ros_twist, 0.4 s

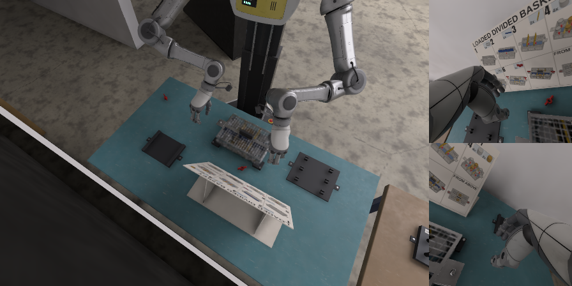R 554 -99 977, 5 0 -100, 94 -33 5, 45, tips 13 15 134, 25 78 136, 7 76 136, -11 44 71. L 640 254 1018, 0 0 -100, -93 -36 0, 38, tips 14 -24 134, 26 -79 136, 7 -77 135, -11 -44 71. Base. Camera 1093 223 1843, -44 -22 -87, -39 92 -3

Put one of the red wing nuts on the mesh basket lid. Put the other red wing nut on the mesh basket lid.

right_twist: {linear: {x: -0.051, y: -0.256, z: -0.058}, angular: {x: 0.03, y: 0.04, z: -0.32}}
right_gripper: {position: 0.023}
right_thumb: {thumb_x: 0.005, thumb_y: 0.037, thumb_z: -0.007}
right_index: {index_x: -0.003, index_y: -0.024, index_z: -0.005}
right_middle: {middle_x: 0.000, middle_y: -0.017, middle_z: -0.005}
right_ring: {ring_x: 0.000, ring_y: 0.000, ring_z: -0.008}
left_twist: {linear: {x: 0.041, y: -0.119, z: -0.061}, angular: {x: 0.00, y: -0.01, z: 0.30}}
left_gripper: {position: 0.027}
left_thumb: {thumb_x: 0.000, thumb_y: -0.014, thumb_z: -0.002}
left_index: {index_x: 0.000, index_y: 0.008, index_z: -0.002}
left_middle: {middle_x: 0.000, middle_y: 0.015, middle_z: -0.002}
left_ring: {ring_x: 0.000, ring_y: 0.000, ring_z: -0.005}
cmd_vel: {linear: {x: 0.000, y: 0.000}, angular: {z: 0.000}}
